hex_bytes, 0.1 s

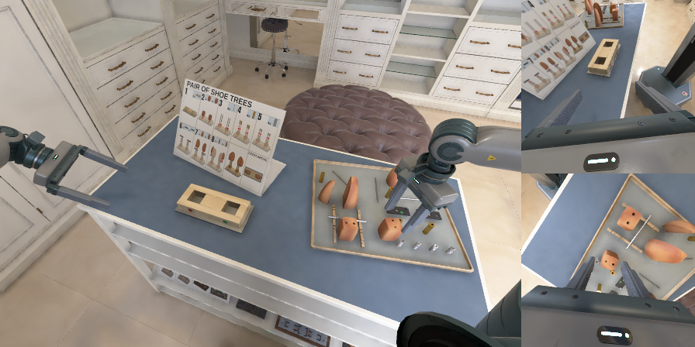R 370 560 376, 0 100 0, -25 0 97, 64. L -426 545 476, 79 62 2, 2 0 -100, 128. Base. Head -19 46. Camera 679, 0 72 69, 100 0 0

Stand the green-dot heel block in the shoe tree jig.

7E381C7FB8057F58D080D800800800800800800000800800800800800
